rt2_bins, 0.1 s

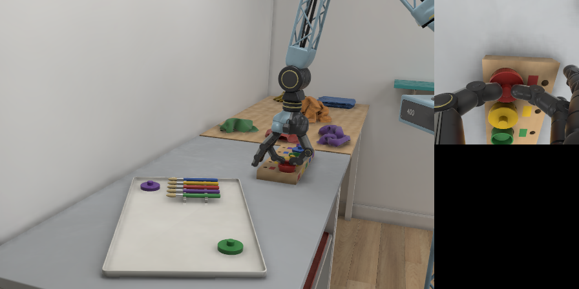R 455 -267 56, 1 -1 -100, 86 -50 1, 11, tips 0 -18 156, 30 98 175, 0 16 159, -30 98 175. Base. Camera 962 1181 510, -18 -95 -25, -98 18 4

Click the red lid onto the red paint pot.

0 128 128 125 128 128 128 255 128 128 128 128 128 128 128 128 128 128 128 128 128 128 128
